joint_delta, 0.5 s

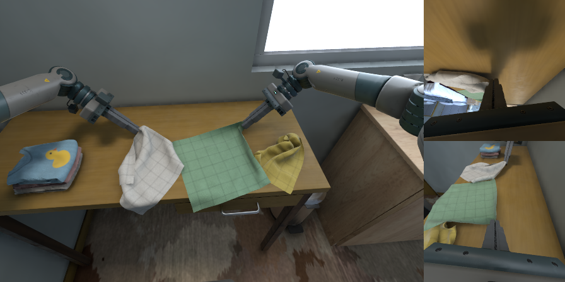R joints 79 40 -96 68 -43 67 -78, 678 -177 875, -15 72 -68, 99 6 -15, 2. L joints 78 42 -92 65 -47 74 -80, 679 228 879, -16 -69 -70, 99 -7 -16, 2. Torso joints 697. Base. Head -5 49. Camera 135 -6 1419, 65 -5 -75, -8 -100 0

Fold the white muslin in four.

R520495507504520482503498 L515497517440512542467498 B500500500 E500500
